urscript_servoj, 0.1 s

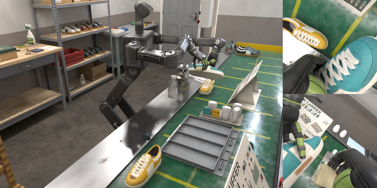R joints 90 31 -78 115 56 -95 89, 484 -60 302, 3 10 -99, 99 -13 2, 49, tips 15 15 124, 21 80 125, 5 80 125, -12 73 121, -28 76 109. L joints 84 14 -74 50 98 -107 98, 526 48 247, -56 -64 -52, -16 -54 83, 75, tips 14 -1 125, 21 -92 125, 4 -90 125, -12 -90 121, -28 -87 109. Torso joints 427. Base. Camera 530 -1665 837, -26 87 -43, 96 28 -1
servoj([1.5684, 0.5355, -1.3649, 2.0073, 0.9837, -1.6618, 1.5456]) # right
rq_move(124) # right
set_thumb([0.015, 0.015, 0.124]) # right
set_index([0.021, 0.080, 0.125]) # right
set_middle([0.005, 0.080, 0.125]) # right
set_ring([-0.012, 0.073, 0.121]) # right
set_little([-0.028, 0.076, 0.109]) # right
servoj([1.4682, 0.2375, -1.2907, 0.8725, 1.7094, -1.8709, 1.7050]) # left
rq_move(55) # left
set_thumb([0.014, -0.001, 0.125]) # left
set_index([0.021, -0.092, 0.125]) # left
set_middle([0.004, -0.090, 0.125]) # left
set_ring([-0.012, -0.090, 0.121]) # left
set_little([-0.028, -0.087, 0.109]) # left
set_torso([0.427])
set_base([0.000, 0.000, 0.0000])

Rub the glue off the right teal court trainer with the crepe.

servoj([1.5967, 0.4940, -1.3805, 1.9728, 0.9927, -1.7165, 1.6280]) # right
rq_move(163) # right
set_thumb([0.016, 0.040, 0.119]) # right
set_index([0.020, 0.066, 0.123]) # right
set_middle([0.005, 0.069, 0.123]) # right
set_ring([-0.012, 0.072, 0.121]) # right
set_little([-0.027, 0.076, 0.109]) # right
servoj([1.4678, 0.2389, -1.2902, 0.8745, 1.7096, -1.8702, 1.7044]) # left
rq_move(95) # left
set_thumb([0.014, -0.047, 0.117]) # left
set_index([0.021, -0.066, 0.124]) # left
set_middle([0.004, -0.076, 0.123]) # left
set_ring([-0.012, -0.083, 0.121]) # left
set_little([-0.028, -0.085, 0.110]) # left
